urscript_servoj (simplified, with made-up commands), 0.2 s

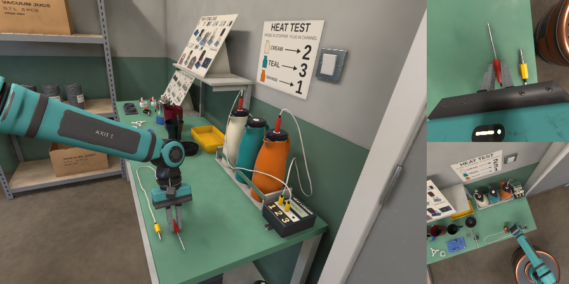R joints 13 7 113 -22 66 -68, 629 -213 15, -15 -31 -94, -90 43 0, 14. Camera 284 -610 552, 71 56 -43, 64 -77 5
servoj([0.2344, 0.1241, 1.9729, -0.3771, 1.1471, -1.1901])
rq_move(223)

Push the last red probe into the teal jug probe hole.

servoj([0.2404, 0.1136, 1.9445, -0.3558, 1.1501, -1.1807])
rq_move(255)
